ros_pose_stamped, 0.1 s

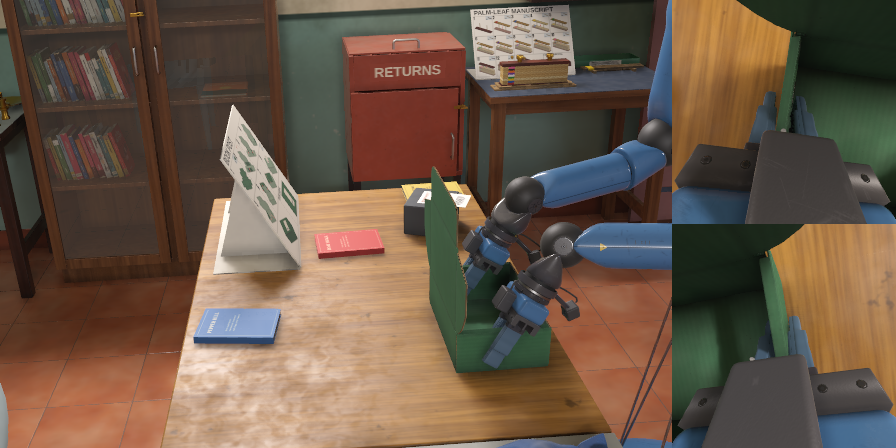R 529 -115 28, 53 1 -85, 1 -100 0, 13. L 528 128 32, 54 13 -83, 1 -99 -15, 20. Base. Camera 831 1240 788, -4 -91 -41, -100 6 -4
right_pose: {position: {x: 0.5292, y: -0.1151, z: 0.0282}, orientation: {x: -0.961, y: -0.005, z: -0.278, w: 0.003}}
right_gripper: {position: 0.0131}
left_pose: {position: {x: 0.5279, y: 0.1281, z: 0.0321}, orientation: {x: -0.956, y: 0.016, z: -0.283, w: 0.073}}
left_gripper: {position: 0.0201}
base: {forward: 0.0000, left: 0.0000, turn_left: 0.000}

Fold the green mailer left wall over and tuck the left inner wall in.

right_pose: {position: {x: 0.5293, y: -0.1158, z: 0.0210}, orientation: {x: -0.959, y: -0.003, z: -0.283, w: 0.002}}
right_gripper: {position: 0.0002}
left_pose: {position: {x: 0.5290, y: 0.1298, z: 0.0179}, orientation: {x: -0.956, y: 0.015, z: -0.280, w: 0.087}}
left_gripper: {position: 0.0186}
